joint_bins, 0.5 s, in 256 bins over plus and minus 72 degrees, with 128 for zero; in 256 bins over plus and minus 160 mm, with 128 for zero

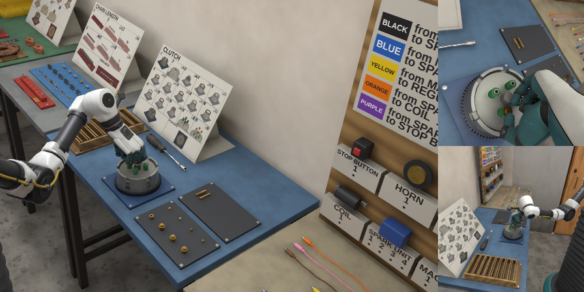R joints 35 -2 73 -31 -105 84, 537 -295 955, 4 16 -99, -2 -99 -16, 6, tips 17 32 106, 18 62 108, 6 43 72, -10 40 63, -22 40 57. Torso joints 432. Base. Camera -544 -845 1852, 80 20 -57, 28 -96 7

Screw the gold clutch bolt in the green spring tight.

114 138 156 163 153 32 16 128 128 128 128 128 128 128 129 129 128 127 130 128 128 129 128 128 128 128
